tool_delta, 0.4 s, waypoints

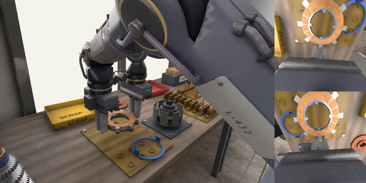R 4 306 559, 1 100 0, -69 0 72, 11. L -96 305 463, 0 100 0, 69 0 -72, 11. Base. Camera 377, 1 37 93, 100 -4 0

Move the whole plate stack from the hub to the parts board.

R522506543499501500489 L479494544500500500489 B500500500
